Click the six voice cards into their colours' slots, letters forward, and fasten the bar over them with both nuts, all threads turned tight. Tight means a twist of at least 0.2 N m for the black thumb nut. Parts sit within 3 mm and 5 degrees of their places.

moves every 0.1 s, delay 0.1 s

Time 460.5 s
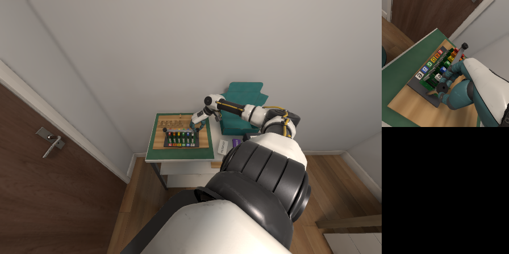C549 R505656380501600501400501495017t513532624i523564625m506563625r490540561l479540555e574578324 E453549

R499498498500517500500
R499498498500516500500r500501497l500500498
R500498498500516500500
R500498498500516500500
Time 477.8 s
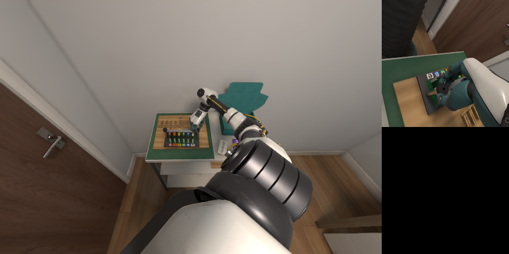C549 R505657379501600500417501444018t514530624i524562625m506564625r490540565l479539558e558595326 E453549

R500498499500542501500t503523492r500500497l501500497
R500498499500539501500t504523492i498487496m500486495r500500497
R500497499500532500500r500500497l501501498
R499497499501524500500m499486494r500500497l500500498
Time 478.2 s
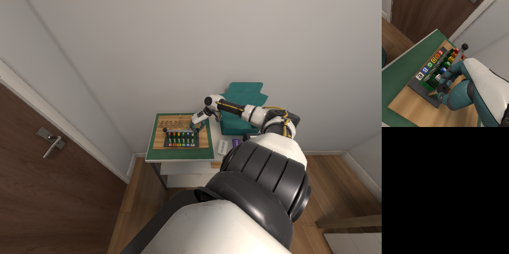C549 R505657379501600500400501496017t514531624i524561625m506564626r490540561l479540555e574579324 E453549

R499498499501518500500
R500498499501517500500r500501497l500500498
R501498500500517500500
R502498501501517500500
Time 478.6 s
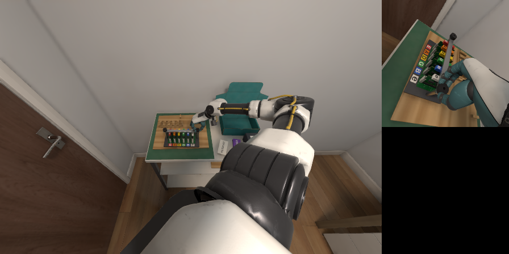C549 R505657379500600500402500519016t514531624i524561625m505563625r491540558l479540553e576570325 E453549

R500498500501516500500i497487495r499501499l500501499e489461517
R498498498500509500500e489474513
hold
R499498498500501500500m501488495r500501499l500501499
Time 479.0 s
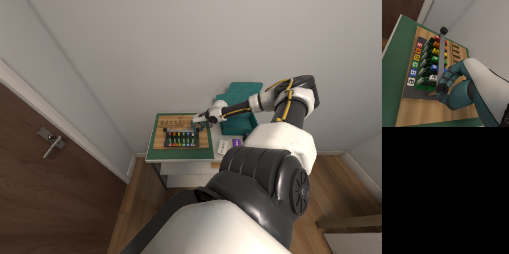C549 R505657380500600500406500535016t515531624i524561625m505562625r490541557l478541552e574557331 E453549

hold
hold
hold
hold
R498498497
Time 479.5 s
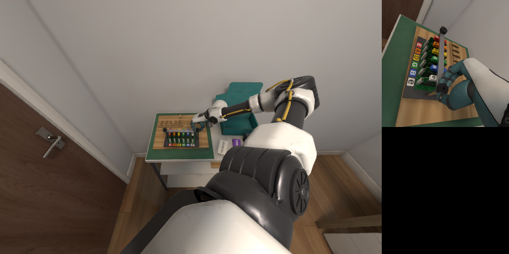C549 R505657380500600500407500536016t515531624i524561625m506563625r490542556l478542551e574557330 E453549

R497498496
hold
hold
R499498498
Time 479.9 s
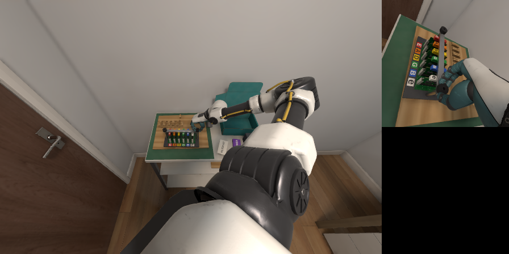C549 R504657379500600500407500536016t515530624i524561625m506562625r490542556l478542551e574558330 E453549

hold
Rt502523491r500501499
hold
Rt501520493i498489496m500490496r500501500
R500498498500496499500t501509498i499495499m500496499r500500501e507516492
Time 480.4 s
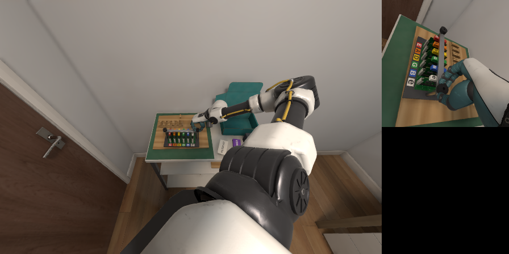C549 R505657380500600500407500536017t515530624i524561625m506562625r490543556l478542551e574557330 E453549

R499497497500491499500t500499500i500501500m500501500r500499500e510528487
R498497496500488500500t500497500i500502500m500503500
R499498497500483500500t500496500i500504500m500504500
R499498498500476500500
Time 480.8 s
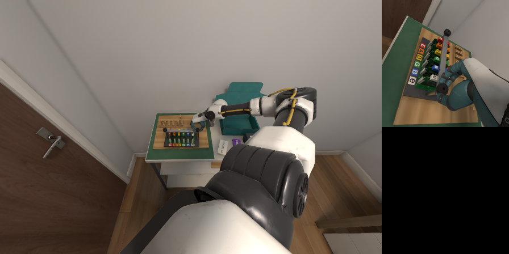C549 R505657379501600500403501523022t515528624i524563625m506566626r490542556l478542551e576568326 E453549

R498498498499470500500t500499500
R498498499500467500500i499501500r500500503l500499501
R499499499500463500500i499501500r500499503l501498505
R500499499500460500500
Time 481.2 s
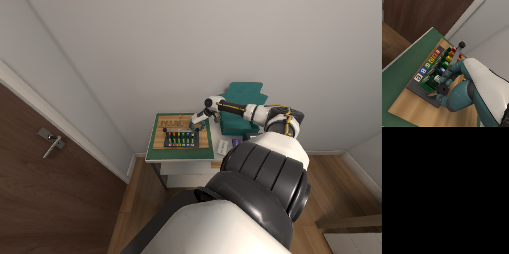C549 R504656379500600500402500480026t515526624i524566626m506567626r490542557l478541552e568587324 E453549

R499499499500457499500r500500502
R499499499500454499500r500500502l500500502
R499498499500458499500
R500497498499476499500t499502500r500500502
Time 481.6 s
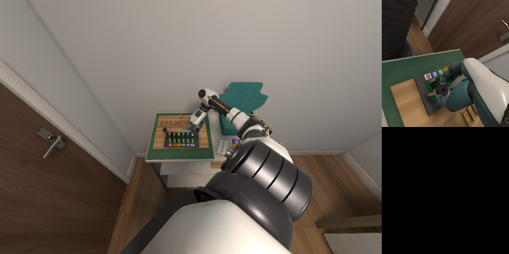C549 R504657379499600500433499426028t516525624i524567626m506567626r490541561l479540556e547600328 E453549

Rt498503500r500500502
Rt497504500
R502499499r500499501
R501499499t498505499
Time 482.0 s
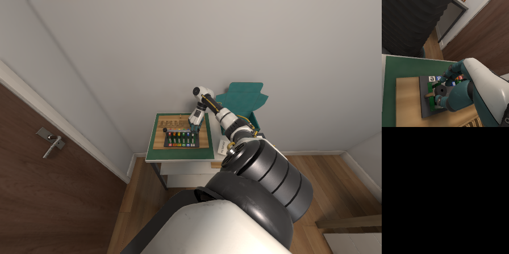C549 R504656379499600499444499417029t516524625i524567626m506567626r490541563l478540557e544601328 E453549

R500499499501501499500t499504499i500494500m500494500r500499503l500499503
R500499499501502499500t500503499
R501499499501505499500i500494500m500494500
R501499499501509499500i500494500m500494500
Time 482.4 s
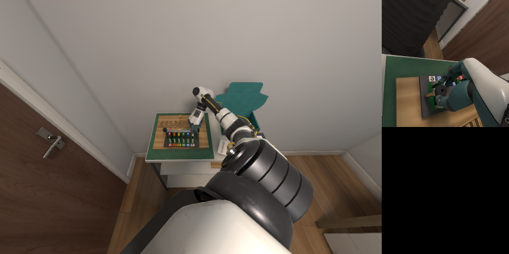C549 R504656379499600499443499418024t516523625i524562626m506562626r491540565l478539559e545601328 E453549

R502499499501517499500t499503500i500494500m500494500
R502499499500531500500i500499500m500497500
R502499499500541500500t501511498i499496498m500497498l501501499
R502499500501543499500t503521494i498491496m500492495r500500498l501501498
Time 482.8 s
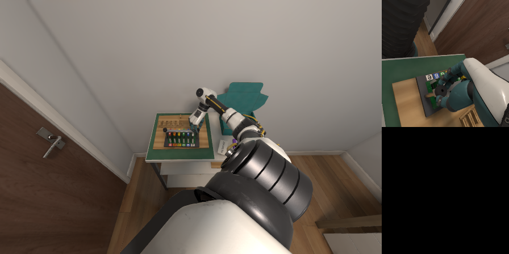C549 R504656379500600500419500441020t514524625i524558626m506559627r490540566l478539560e560595325 E453549

R502499499501542499500t505528491i497487495m499487493r500500497l501500497
R501498499500539500500m499486493l501500497
R501498498500531501500t506525492r500500497
R501498498500523500500i498486495r500500497l500500498
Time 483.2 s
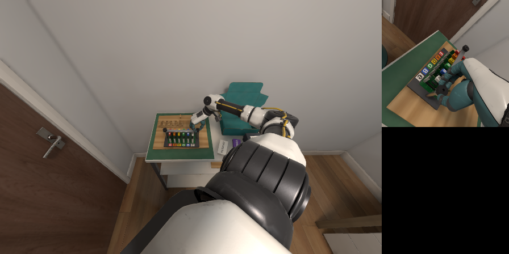C549 R504656379500600500400500494017t513527624i523559626m505559626r491540563l479539556e574578324 E453549

R501498498500520499500l500500498
R501499498501519499500i498486494r500500497l500500498
R502499498501519499500
R500499497500518500500r499501498l500501498e495465513
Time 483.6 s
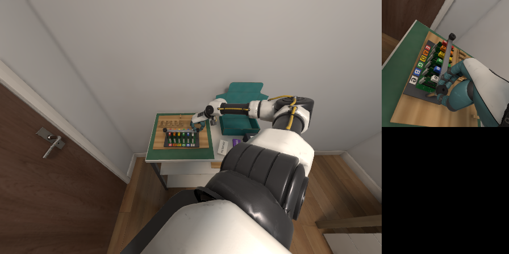C549 R504657379500600500403500523016t514528624i525558626m505559626r491540559l479539554e577565326 E453549

R499499496500511500500
R499499495500504500500
Rt506524492r500501499l500501499
hold
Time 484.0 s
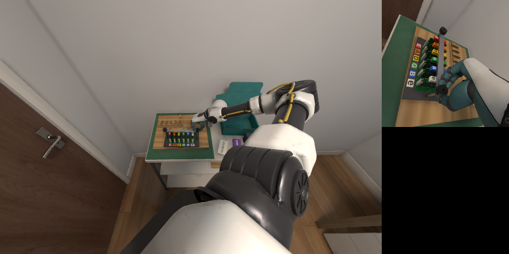C549 R504656379500600500407500536016t514528624i525558625m505559626r490540558l479540552e575560328 E453549

hold
R501499496500495499500t506521494i497488496m500488494r500501499l500501499e502509496
R502499496500489499500t502509498i499495499m500495498l500500499e504518493
R503499495499483499500t499499500i500501500m500501500r500500501l500499500
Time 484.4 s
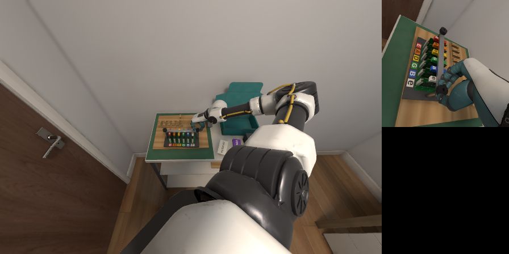C549 R504656379500600500405500532016t515528624i525559626m505559626r490542557l478542551e576563327 E453549

R502499496499477499500t499497500i500502499m500503500r500499501l500499501
R501499496499471500500t499495500i500503499m500503499
R500499497500468500500t500496500i500507499m501505499r500500502l501500502
R500499498500465500500t501500500i499507500m501505499r500500504l501498503
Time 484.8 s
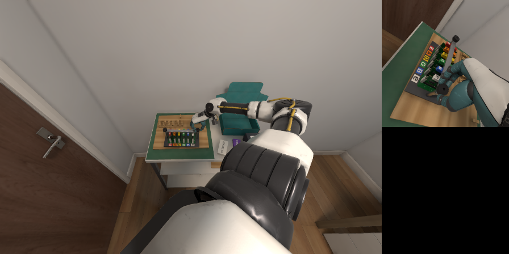C549 R505656379500600500400500497024t514524624i525562625m505565626r490541558l478541552e573580324 E453549

R500499498500462500500t501502500i499504500m501504499r500499503l501499505
R499498498499458500500m501501500r500500502
R499498499500455499500m501499500r500500502l500500502
R499498499500454499500r500500502l500500502
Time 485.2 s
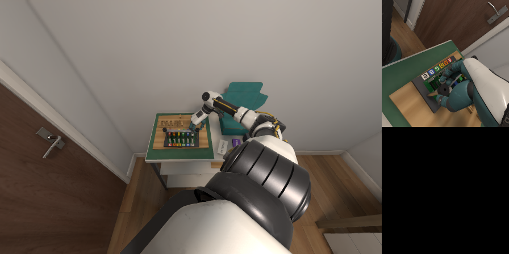C549 R505656379499600500418499443028t515525624i524568625m506569625r490540561l479539557e555597326 E453549

R499498499499469499500t500501500m500499500r500500502
R499498499499487499500t500502500r500500502l500500502
Rr500500502
Rr500500502
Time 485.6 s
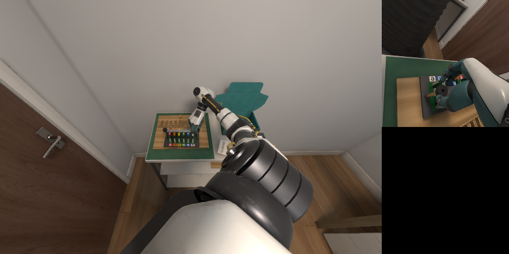C549 R505656378500600499443499418029t516524625i524568625m506568625r490540564l478539559e544601328 E453549

Ri499496500m500496500
R501498499501501499500t499501499
R502499500501503499500i500496500m500495500
R502499500501507500500t500501500i500496500m500496500
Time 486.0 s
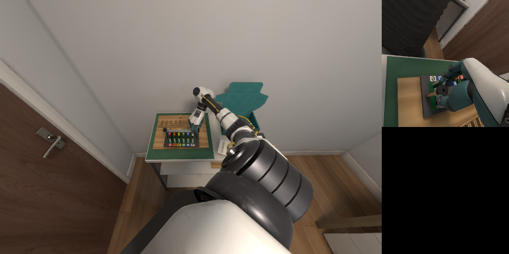C549 R505656379501600500443500418024t515525624i523564625m506564625r490540566l478539559e545600328 E453549

R501498499501513500500t500499500i500496500m500498500
R501498499501525500500i500496500m500501500
R501499500501537500500i500496500
R501498500500543500500t501506499i499499499m500496498
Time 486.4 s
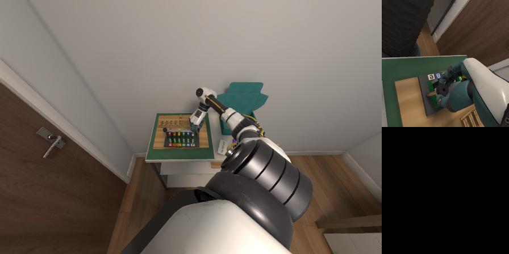C549 R505657379501600500423501437023t515525624i524561625m507564626r490540566l478539559e558596326 E453549

R501498500500542500500t501516497i498494498m499491497r500500498l501500498
R500498501501540500500t502524493i498490496m499486495r500500497
R499498501501533500500t502521493i498488496m499485494l501500497
R499498501501524501500t502519493m499484493r500500497
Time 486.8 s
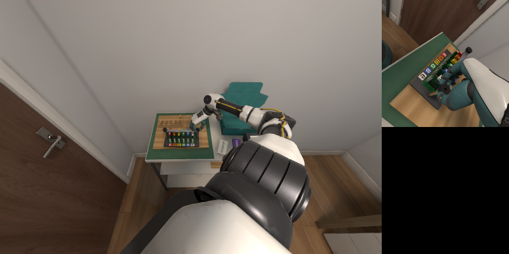C549 R505657379501600500401501490016t516532623i524560625m506565626r490540563l479539558e574579324 E453549

R500498502501518501500r500500497l501500498
R501498502501516500500t501519493l500500498
R501498502501516499500t500520492i498487495m500483493r500500497l500500498
R501498502501516499500
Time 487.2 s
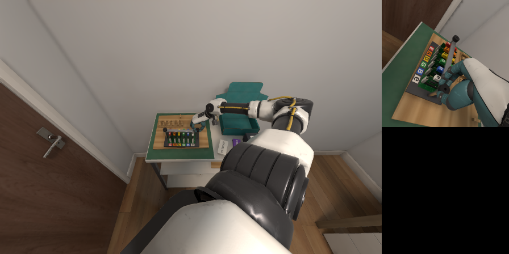C549 R505657379500600499401500516014t517533623i524559625m505564626r491540560l479539555e576567326 E453549

R502498503501516499500t499520493r499501497l500501498
R500499501501515500500e493474511
R499500501501512500500e500496501
Rt500521492i497490496m500482493r500501499l500501498
